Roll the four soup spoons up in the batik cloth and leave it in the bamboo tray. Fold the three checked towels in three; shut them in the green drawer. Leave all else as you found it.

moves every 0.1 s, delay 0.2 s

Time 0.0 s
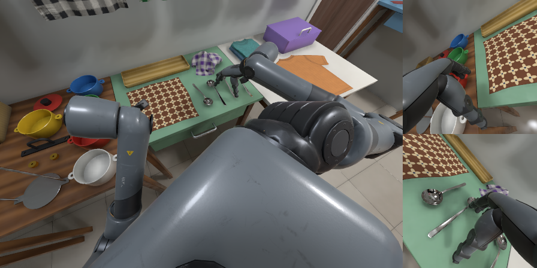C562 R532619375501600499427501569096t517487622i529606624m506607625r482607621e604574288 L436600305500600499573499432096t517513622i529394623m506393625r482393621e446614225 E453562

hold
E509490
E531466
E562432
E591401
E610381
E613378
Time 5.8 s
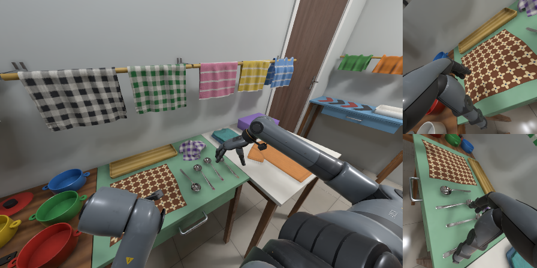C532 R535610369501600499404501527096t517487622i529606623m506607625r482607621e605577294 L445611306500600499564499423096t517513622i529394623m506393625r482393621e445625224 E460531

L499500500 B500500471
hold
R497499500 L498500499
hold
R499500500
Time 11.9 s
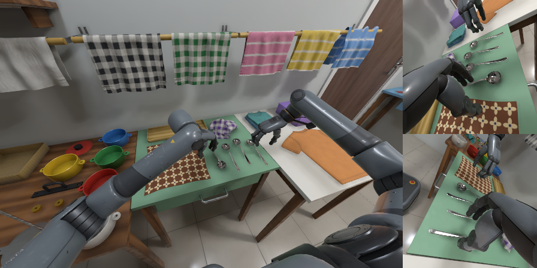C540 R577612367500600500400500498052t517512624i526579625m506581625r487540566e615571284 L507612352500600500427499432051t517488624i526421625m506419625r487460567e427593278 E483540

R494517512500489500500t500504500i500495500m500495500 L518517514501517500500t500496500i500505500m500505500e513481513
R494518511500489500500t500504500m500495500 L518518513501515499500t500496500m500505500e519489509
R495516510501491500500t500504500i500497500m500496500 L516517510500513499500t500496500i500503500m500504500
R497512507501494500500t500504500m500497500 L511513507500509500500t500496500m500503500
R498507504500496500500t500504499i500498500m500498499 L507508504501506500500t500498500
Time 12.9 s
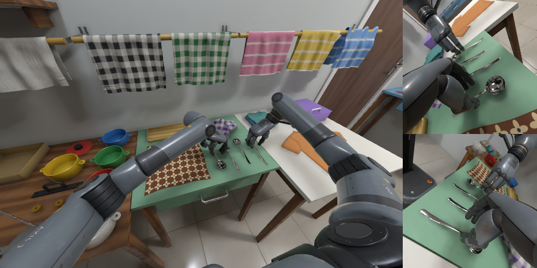C540 R573623375500600500404499471030t517523623i526570624m506570624r487540566e602577299 L520623361500600500407500464030t517476623i526430625m506431624r487460566e440582287 E483540

R501502500t500496501 L499502500
R501504500 L500504500
R500505500 L500505500
R500505500 L501505500
R501506500 L501505500
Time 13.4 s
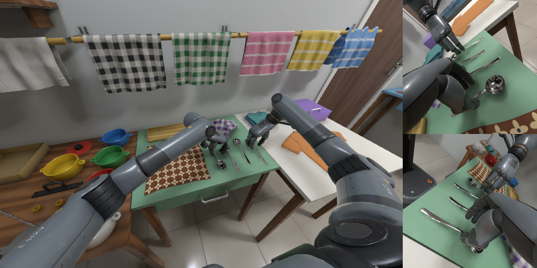C540 R573624375500600500404500471032t517523623i526571624m506571624r487540567e602578299 L520624361500600500407500464031t517477624i526429625m506429625r487460567e440582287 E483540

R501506501 L500505499
R501505501 L500506499
R500505500 L500506500
R500505500 L501505500
R501505500 L501505500
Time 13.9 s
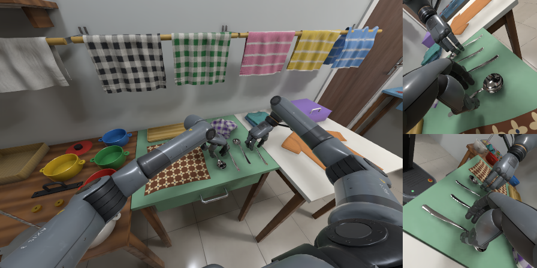C540 R574627376500600500404499471032t517523623i526571624m506571624r487540567e601579299 L520628361500600500407500464031t517477624i526429625m506429625r487460567e441583286 E483540

R501505500 L500505500
R501505500 L500505500
R500504500 L500504500
hold
hold
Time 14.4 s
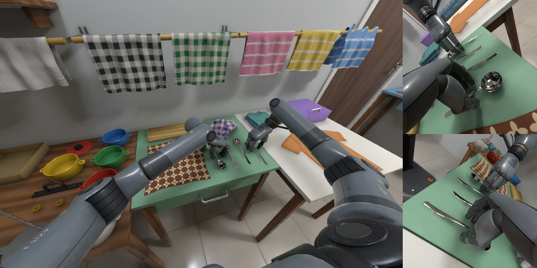C540 R574630376500600500404500472032t517523623i526571624m506571624r487540567e601580299 L521630361500600500407500464031t517477624i526429625m506429625r487460567e441584286 E483540

R500500500
hold
Rt500501500m500499500 Lt500499500i500501500m500501500
Rt500505500i500496500m500495500 Lt500495500i500505500m500505500
hold
Rt500505500i500496500m500495500 Lt500495500i500505500m500505500
Rt500504500i500496500m500495500 Lt500496500i500505500m500505500
Rt500503500i500496500m500495500 Lt500496500i500505500m500505500
